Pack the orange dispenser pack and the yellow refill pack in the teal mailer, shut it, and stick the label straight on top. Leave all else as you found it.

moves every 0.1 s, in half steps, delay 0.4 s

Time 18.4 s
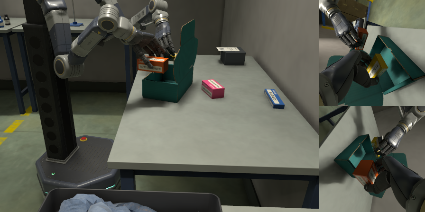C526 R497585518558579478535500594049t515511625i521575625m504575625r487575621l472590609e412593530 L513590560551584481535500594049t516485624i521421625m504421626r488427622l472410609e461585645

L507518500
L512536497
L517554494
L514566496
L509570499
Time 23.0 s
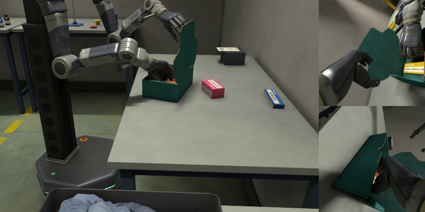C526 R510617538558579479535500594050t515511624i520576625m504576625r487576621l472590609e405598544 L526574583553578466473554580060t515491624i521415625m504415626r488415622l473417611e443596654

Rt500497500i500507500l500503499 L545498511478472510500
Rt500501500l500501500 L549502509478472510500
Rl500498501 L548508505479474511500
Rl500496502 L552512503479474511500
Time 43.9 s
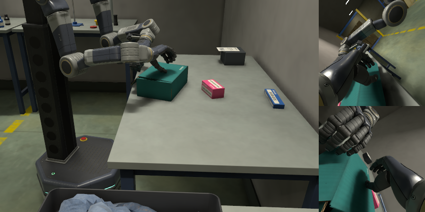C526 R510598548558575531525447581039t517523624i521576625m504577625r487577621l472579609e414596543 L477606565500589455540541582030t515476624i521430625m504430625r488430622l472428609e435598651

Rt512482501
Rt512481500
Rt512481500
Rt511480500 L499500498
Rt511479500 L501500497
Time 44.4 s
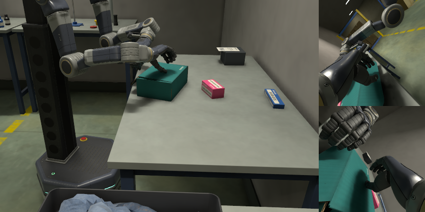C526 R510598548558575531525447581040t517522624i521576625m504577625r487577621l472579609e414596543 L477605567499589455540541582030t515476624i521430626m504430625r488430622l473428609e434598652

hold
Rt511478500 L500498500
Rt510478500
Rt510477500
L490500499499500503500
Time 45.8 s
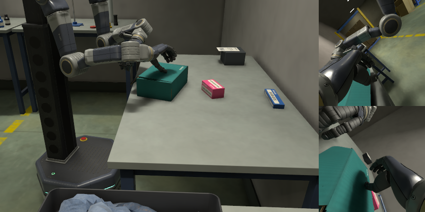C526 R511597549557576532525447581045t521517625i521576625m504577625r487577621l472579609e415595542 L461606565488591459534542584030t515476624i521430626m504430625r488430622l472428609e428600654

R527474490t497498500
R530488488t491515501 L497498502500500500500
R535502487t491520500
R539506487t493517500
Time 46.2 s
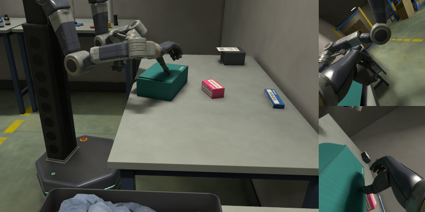C526 R518593546556576532526447581065t525496624i521576625m504577625r487577621l472579609e422592539 L455607564483591461531542585030t515476624i521430626m504430625r488430622l472428609e426600655

R541506486t497509499
R538506485t499504500
R530514488
R519526493t500501500
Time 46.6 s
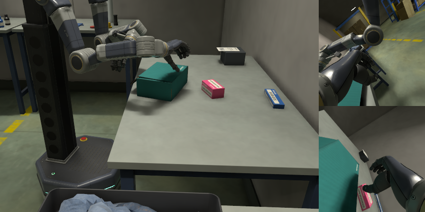C526 R526593543556576532525447581048t516513625i521576625m504577625r487577621l472579609e428588535 L455607564483591461531542585030t515476624i521430626m504430625r488430622l472428609e426600655

R512534497
R508532497
R504522500
hold
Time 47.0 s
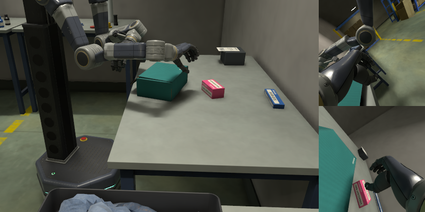C526 R533596541556576533525447581044t515517625i521576625m504577625r487577621l472579609e433584533 L455607564483591461531542585030t515476624i521430626m504430625r488430622l472428609e426600655

hold
hold
hold
hold
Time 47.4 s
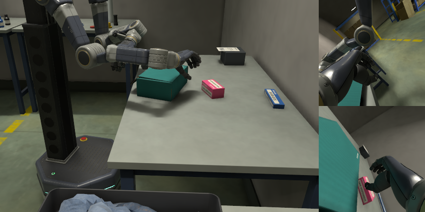C526 R535601540556576532525447581044t515517625i521576625m504577625r487577621l472579609e434583533 L455607564483591461531542585030t515476624i521430626m504430625r488430622l472428609e426600655

R488486500t500496500i500504500m500504500r500504500l500504500 L506506501492502488500t500504500i500496500m500496500r500496500l500496500
R477470498t500492500i500508500m500508500r500508500l501507500 L512512500483504477500t500513500i500488500m500488500r500488500l501491500
R461460494 L514514500478504473500t500515500i500485500m500485500r500487500l500485500
R444460491l500504500 L514516500478502473500t500512500r500488500
R425474483 L513518499478502473500
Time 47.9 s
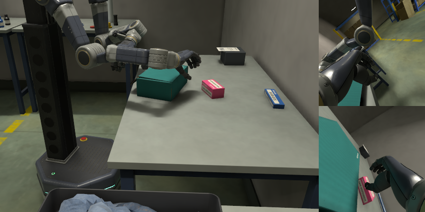C526 R534600540557576532525447581045t515517625i521577625m504577625r487578621l472580609e434584533 L456607564486590459533543584031t515476624i521430626m504430625r488430622l473427609e425600656

R414488477 L514518500477504472500
R411496476 L516518499477504472500
R418498479 L516518499480504472500
R434502483 L516518499480504472500
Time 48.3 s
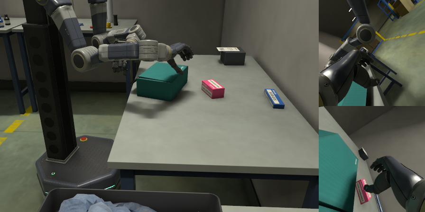C526 R522593537557576532525447581059t515510625i521584625m504584625r487585621l472587609e427588534 L460611563503583445545548575060t515491624i521415626m504415625r488415622l473412609e420601659

R449506487 L518518498478504473500
R469512492 L519516497479504475500
R485520498 L521514496482502476500
R493524500 L526510493488502484500
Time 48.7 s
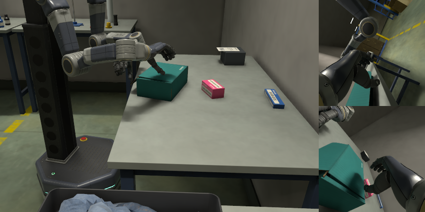C526 R505593532557576532525447581060t515510625i521584625m504584625r487585621l472587609e417593536 L464614562517571432557549566061t515491624i521415626m504415625r488414622l473412609e417601661

R496522500 L530504491
R498514501 L525494491
L518488495
R502506503t501496500 L511480498
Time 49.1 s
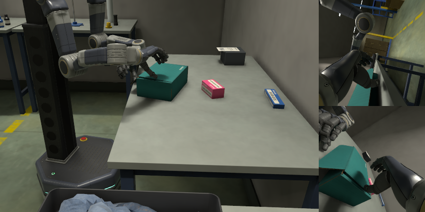C526 R500597531557576532525447581060t515510625i521584625m504584625r487585621l472587609e414595538 L470617560526558423566547558061t515491624i521415626m504415625r488414622l473412609e418601661

Rt502495500 L504472500
Rt502494500 L498470501
Rt503493500 L497470502
L498468501
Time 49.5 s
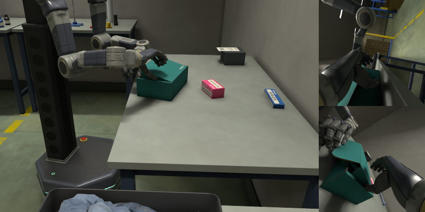C526 R500598530557576532525447581056t514513624i521584625m504584625r487585621l472587609e413595538 L474615558526558423567547558061t515491624i521415626m504415625r488414622l473412609e422600658

Rt503492501 L500466500
L500468500
Rt503491501 L500472500
L498482501
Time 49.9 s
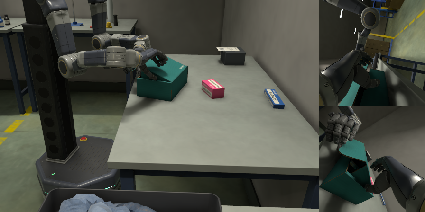C526 R500598531557576532525447581057t514512624i521584625m504584625r487585621l472587609e414595538 L474608558526558423567547558061t515491624i521415626m504415625r488414622l473412609e422600658

Rt504491500
Rt504490500
hold
R501506502t504490499 L498502501
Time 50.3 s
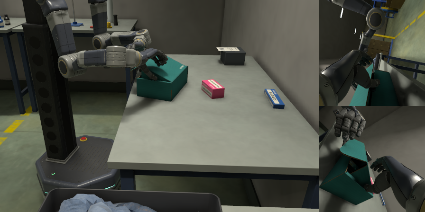C526 R500597531557576532525447581058t514512625i521584625m504584625r487585621l472587609e414595538 L474602558526558423567547558061t515491624i521415626m504415625r488414622l473412609e423600657

R504494500t504489499 L484504508
R510480496t502497500i500496500m500496500r500496500l500495500 L468506513501500502500t500494500i500504500m500504500r500504500l500505500
R530476495t499504500i500495500m500495500r500495500 L461510513507498507500t500487500i500512500m500512500r500512500l500513500
R553480494t498513500m500495500r500495500l500495500 L464512511515496516500t500487500m500512500r500512500l500513500
R572492494t498511500i500495500m500495500r500495500l500496500 L474510507519496523500t500489500i500512500m500512500r500512500l500510500
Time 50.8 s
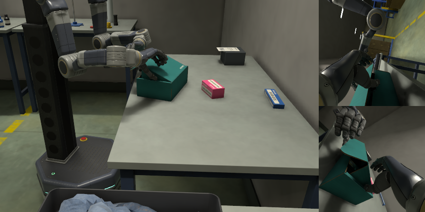C526 R500597531556576532525447581062t516508624i521584625m504584625r487585621l472587609e414595538 L473603559526558423567547558061t515491624i521415626m504415625r488414622l473412609e422600658

R583504500t500507500i500495500 L483510504521496525500t501493498i500504499m500502499r500506500l500504500
R578516519t500501500i500498500 L487510501522496527500t500499500i500503500m500503500l500503500
R565524542t500508499i500495499m500497499 L487510501523496528500t500496499i500504499r500502500l500501500
R545524552499500498500t500501500i500501500m500499500 L487510501522494527500t501485497i500510498m500506499r500501500
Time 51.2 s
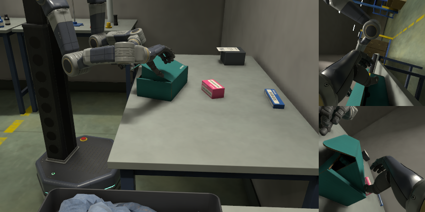C526 R511593529556576532525447581050t515514624i521579625m504579625r487579621l472581609e422590533 L465605561521568430560548564037t515479625i521427626m504427625r488426622l473426609e418601661

R528522551 L485510502522494527500t500498500i500501500m500501500
R517518541 L487510501522496527500t501490498i500505499m500504499
R511514529t500498500 L491512501522496527500t499509502i500495501m500498501
R505516516 L499510498518496521500
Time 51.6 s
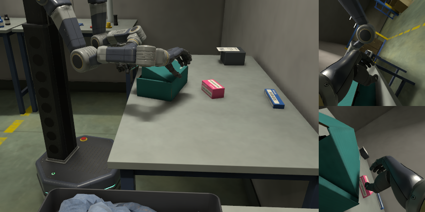C526 R526598536556576533525447581039t515520624i521574625m504575625r487577621l472579609e430586533 L462609562507582443547548574025t515472623i521433625m504430625r488430622l473428609e421600659

R499518506 L507506496511498514500m500498501
R492516503 L515504493504500507500
R489512505 L522500493502500503500
L522492493
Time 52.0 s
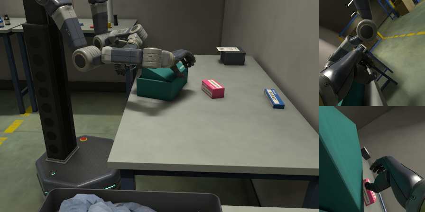C526 R529602542556576533525447581044t515518624i521576625m504576625r487577621l472579609e430587536 L460612562492590457536543583025t515472624i521433625m504431625r488430622l473428609e425600656

R497500502 L517484494502500503500
L516480495502500506500
L518480495502498506500
L518482495l499500500e519492478
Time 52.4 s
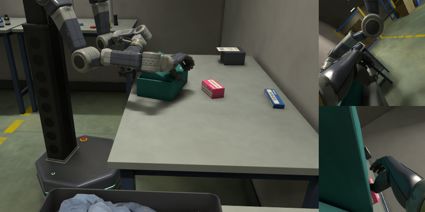C526 R528605543557576532525447581044t515517624i521576625m504576625r487577621l472579609e428588537 L464612560489591459534542584030t515476624i521431625m504431626r488430622l473428609e430599653

L517482494502500503500
L519486493502500506500l498501500
L523492492
L528496492
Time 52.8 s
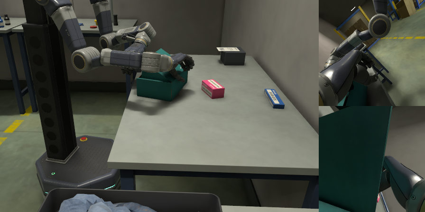C526 R528605543556576532525447581044t515518624i521576625m504576625r487577621l472579609e429588537 L468608559485591461532542585030t515476624i521431625m504431626r488430622l474428609e435598649

L531500490
L530502491501500502500l498500501
Rt502499501 L526502493
L514500496l497499500
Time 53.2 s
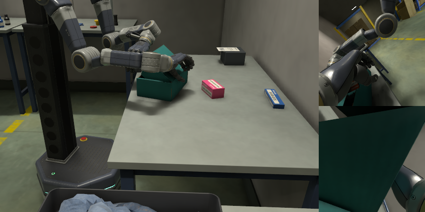C526 R528605543556576532525447581044t514518624i521576625m504576625r487577621l472579609e429588537 L473606557483591461531542585030t515476624i521431625m504431626r488430622l473429609e440596645

L504498500
Rt502500500
hold
R497496502 L498500501499500498500
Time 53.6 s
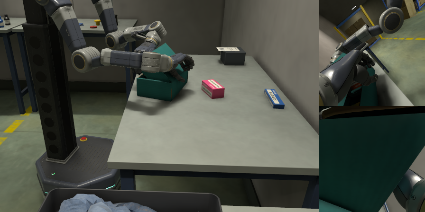C526 R528605543556576533525447581044t514517625i521576625m504576625r487577621l472579609e429588537 L479606555482591462531542585030t515476624i521431625m504431626r488430622l473429610e444594643

R490486504 L498502501497500492500
R484472505 L500504500494500487500
R478466510500502500500 L500504500494500483500
R470466512t502501499e479512501 L501504502494500483500
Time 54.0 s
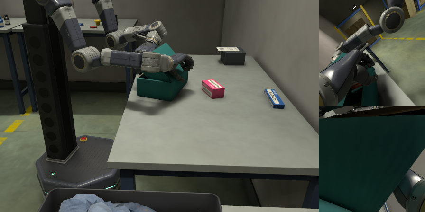C526 R528605543556576533525447581044t515517625i521576625m504576625r487577621l472579609e429588536 L479606555482591462531542585030t515476624i521431625m504431626r488430622l473428609e444594643

R465464515 L501504502492498484500
R461460517 L503504501493498485500
R459460517 L501502502496500490500
R459462517
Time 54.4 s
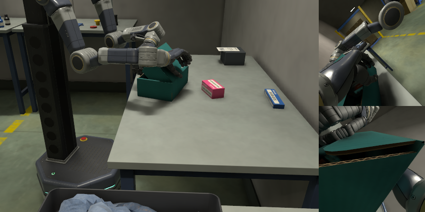C526 R524599544557576532525447581045t514517625i521576625m504576625r487577621l472579609e425590537 L480608554493590458536542583030t515476624i521431625m504431626r488430622l472428609e442595645

R465472515
R471484514t504501501
R474500512t506501501 Lr499500500
R478514510 Ll498500501
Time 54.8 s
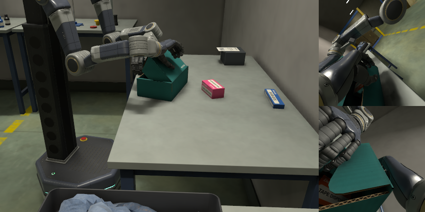C526 R515590547557576532525447581044t514517624i521576625m504576625r487577621l472579609e420593539 L480608554500589455539542582030t515476624i521431625m504431626r488430622l472428609e440596646

R480524510t511500501
R482526509t514498501 Lr498500500
R487518506t517496501
Rt519495501 Ll496499500
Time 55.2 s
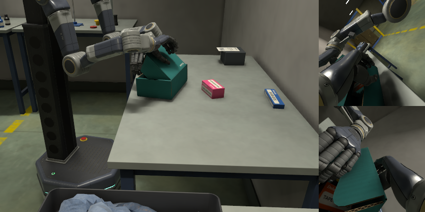C526 R511589549557575532525447581042t507520624i521576625m504576625r487577621l472579609e417595541 L479608554500589455540542582030t515476624i521431625m504431626r488430621l473429609e439596646

Rt519494501 Lr498502500
Rt519493501 Lr498503500l496499499
Rt519492501
Rt519491500 Ll496498499
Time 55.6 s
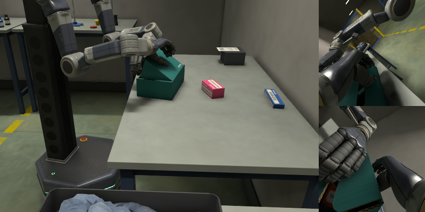C526 R509592550557575532524447581040t509522624i521576625m504576625r487577621l472579609e415596543 L479609554499589455540541582030t515476624i521431625m504431626r488428622l474429610e439596646

Rt519491500 Lr498503500l495498500
R497514502t519490500 L509498499498496494500r498504500
R497518502t519490500 L509498499495496489500
R495522503t519489500 L510500501495496489500r499504499
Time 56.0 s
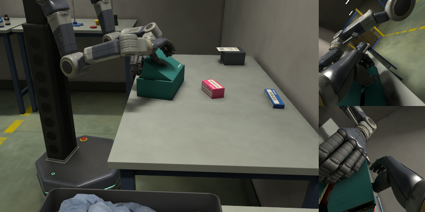C526 R509592550558575532524447581040t512521624i521576625m504576625r487577621l472579609e415596543 L479609554499589455540542582030t515476624i521431625m504431626r488429622l473429609e440596646

R495524503 L510498501497496488500
R493526504t518488501 L510498501497496488500
R493528504t517487501 L510496501496496490500
R492528505t517485501 L504494502497496495500
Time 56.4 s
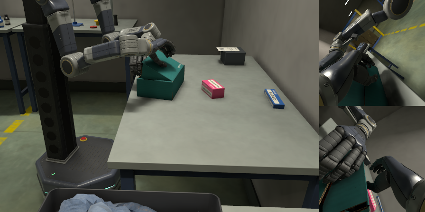C526 R509593550558575532524447581040t515521623i521576625m504576625r487577621l472579609e414596543 L479609554504588453543541581030t515476624i521431625m504431626r487430622l472429609e438597647

R491530508t517483501 L499492506
R491532508t518482500 L486488511r500504499l495498501
R491532508t518481500 L475486521r501501500l495498501
R490526506t517482500 L474486533r501498501
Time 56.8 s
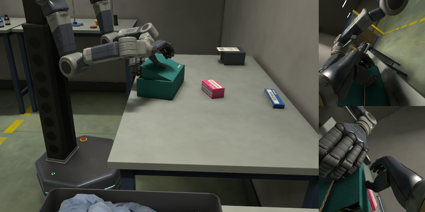C526 R508594549558575531524447581038t515523624i521576625m504576625r487577621l472579609e413596543 L479609554511587452545539580030t515476624i521431625m504431626r487430621l474429609e436597648

R492518503t508486500 L475488547r501497501l500501500
R492520503t510486499 L487490551l502501499
R495522503t509486500 L497492547l503501499
Rt508485500 L501494528
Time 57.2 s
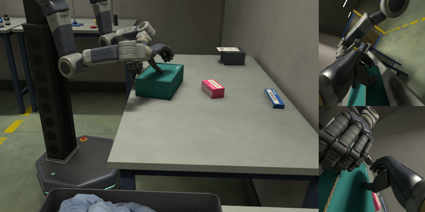C526 R507598550557575532525447581045t523516624i521576625m504576625r487577621l472579609e411597545 L475607559512587452544539581030t515476624i521431625m504431626r487433621l470427610e432599652

Rt507485500
Rt506484500
Rt505484500
R499516503t505484500 L501500502500498500500
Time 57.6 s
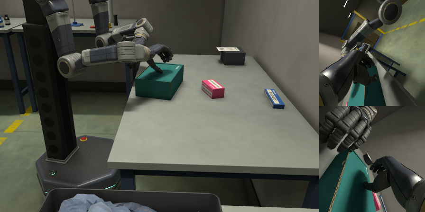C526 R506598550558575532525447581043t520518624i521576625m504576625r487577621l472579609e411597545 L474605568512587451544539581030t515476624i521431625m504431626r488430622l472428609e427600655

R499500503t504483500 L510494515497492499500
R500482500t504483500 L521486529494486499500
R499462491t503486500 L531476544492478498500
R498452478t499496500 L539472558490472499500
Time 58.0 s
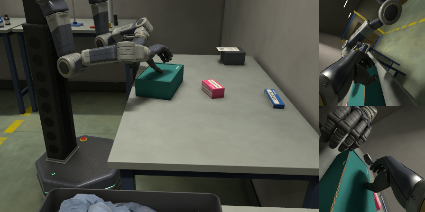C526 R506598551557576532525447581043t518518624i521576625m504576625r487577621l472579609e411597545 L474605568512587452544539581030t515476624i521431625m504431626r488430622l473428609e427600655

R494460454t494510500 L545472564487468499500
R494476428t494514500 L551474562487466499500
R494486421t495512500 L555480560487466499500
R494490431t498507500 L555484560487466499500
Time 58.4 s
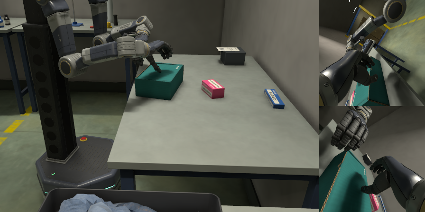C526 R506592548556576532525447581059t522502625i521576625m504576625r487577621l472579609e413596543 L481601577520584449531544584030t515476624i521431625m504431626r488430622l473428609e422601658

R496492448 L556486559487466499500
R496494467 L558488558487466499500
R496496483 L558492558487466499500
L560496557487466499500
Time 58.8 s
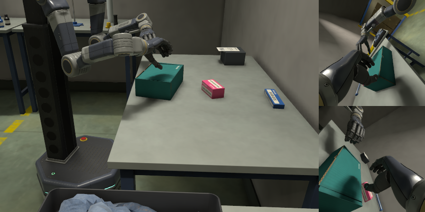C526 R505588532557576532525447581046t516516625i521576625m504576625r487577621l472579609e418593536 L494596591534578448509552585030t515476624i521431625m504431626r488430622l473428609e416601660

L563498555487466499500
L565500554486466497500
L564502552486466497500
L564506552489466498500
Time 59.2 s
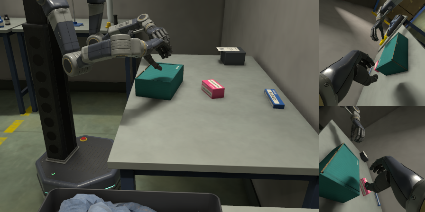C526 R504587527557576532525447581044t515517625i521576625m504576625r487577621l472579609e420591533 L508594603548573451488561579030t515476624i521431625m504431626r488430622l473428609e413600660

L564508549487466499500
L566508548486466497500
L567510550486466497500
L567512550487466499500
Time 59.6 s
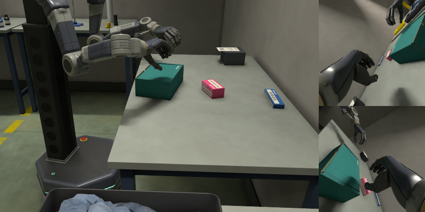C526 R504587528557576532525447581044t515517625i521576625m504576625r487577621l472579609e420591533 L523594615561568459469568566030t515476624i521431625m504431626r488430622l473428609e414601660

L567514550487466499500
L568516547487466499500
L568516547486466497500
L568516547486466497500
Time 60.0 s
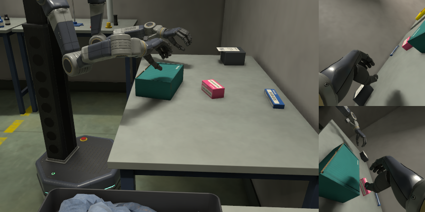C526 R504587528557576532525447581044t515517625i521576625m504576625r487577621l472579609e420591533 L539597626571563469455575549030t515476624i521431625m504431626r488430622l473428609e418601659

L569518549487466499500
L566518548487466499500
L563516547489468498500
L557516542490472499500
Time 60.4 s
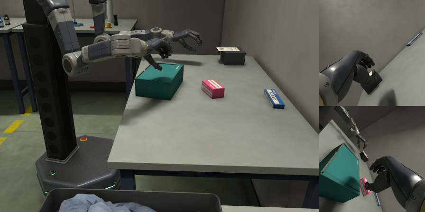C526 R504587528557576532525447581044t515517625i521576625m504576625r487577621l472579609e420591533 L555601638578559482446580527030t515476624i521431625m504431626r488430622l473428609e425600657

L543512530490478499500
L526508519494484499500
L512502511
L503498505500496500500
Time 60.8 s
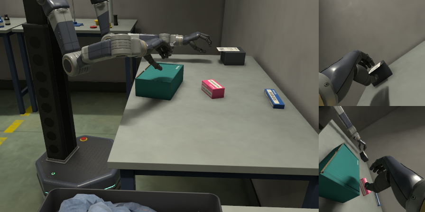C526 R505587528557576532525447581044t515517625i521576625m504576625r487577621l472579609e420591533 L570605649581558496442581506030t515476624i521431625m504431626r488430622l473428609e436598650

L498496504
hold
L500498500
L514498500
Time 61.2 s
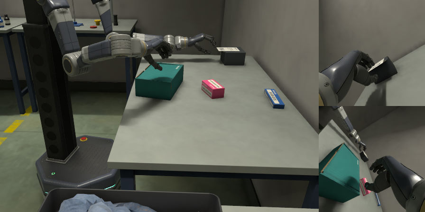C526 R504587528557576532525447581044t515517625i521576625m504576625r487577621l472579609e420591533 L574606651582558500442582500030t515476624i521431625m504431626r488430622l473428609e440595644

L530496502
L533496503
L530498502499502498500
L525498503
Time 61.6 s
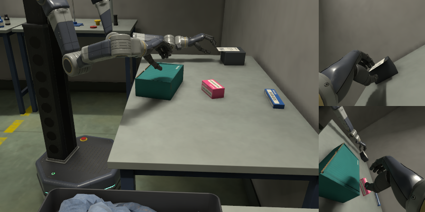C526 R504587528557576532525447581044t515517625i521576625m504576625r487577621l472579609e420591533 L575606651582558501442582500030t515476624i521431625m504431626r488430622l473428609e442595643

L520496502500500500500
L510498501
hold
hold
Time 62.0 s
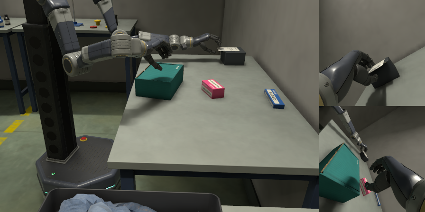C526 R505587528557576532525447581044t515517625i521576625m504576625r487577621l472579609e420591533 L582606652582557500443582500030t515476624i521431625m504431626r488430622l473428609e450591642

Lt500496500i500503501m500505500r500504500l500504500
Lt500495500r500505500l500505500
Li500504500m500506500r500505500l500505500
Lt500496500i500507500m500506500r500505500l500505500
Lt500496500i500507500m500506500r500505500l500504500
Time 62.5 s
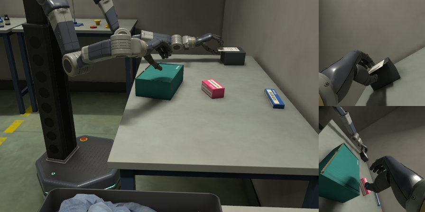C526 R504587528557576532525447581044t515517625i521576625m504576625r487577621l472579609e420591533 L584606652582558500442582500030t515476624i521431625m504431626r488430622l473428609e451590641

Lt500496500m500506500r500505500l500505500
Lt500496500i500507499m500506499r500505500l500504500
Lt500496500i500507500m500506500r500505500l500504500
Lt500496500i500506500m500506500r500505500l500504500
